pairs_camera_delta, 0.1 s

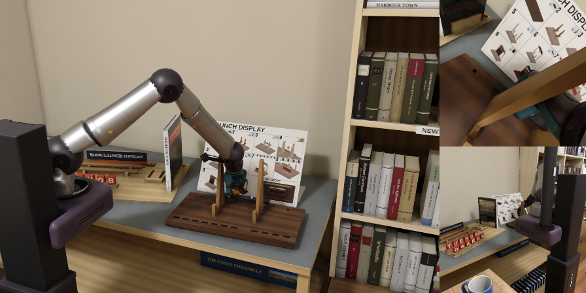R 40 174 1597, -4 93 36, 16 -35 92, 18, tips 17 24 124, 15 70 125, 6 44 74, -10 41 66, -21 39 59. Base. Camera 802, -1 -93 -36

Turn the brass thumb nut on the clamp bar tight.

position x=+21 y=+5 z=-14 rotation rx=+0.1 ry=-0.1 rz=+0.2 grip=-1 thumb thumb_x=-1 thumb_y=+1 thumb_z=+0 index index_x=+0 index_y=+0 index_z=+0 middle middle_x=+0 middle_y=+0 middle_z=+0 ring ring_x=+0 ring_y=+0 ring_z=-1 little little_x=-1 little_y=+0 little_z=+0 | base forward=+0 left=+0 turn_left=+0.1
